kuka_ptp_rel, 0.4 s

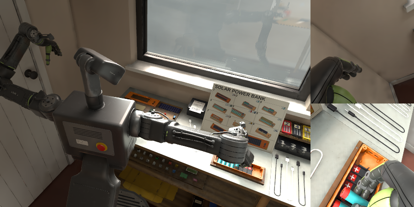R joints 59 110 -91 101 66 -57 110, 227 -649 46, 14 21 -97, -21 -95 -23, 13, tips 16 32 124, 24 60 126, 7 60 125, -10 43 56, -22 42 51. L joints 110 83 -67 102 89 -96 18, 400 445 395, 0 0 -100, -100 0 0, 96, tips 15 12 123, 21 -106 124, 4 -106 125, -13 -107 122, -28 -104 102. Torso joints 390. Base. Camera -603 -381 1006, 77 17 -62, 24 -97 3

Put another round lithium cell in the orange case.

R: PTP_REL {A1 -0.50, A2 -0.73, A3 -1.29, A4 -0.50, A5 -0.75, A6 1.42, A7 1.39}
R: GRIP(0.2)
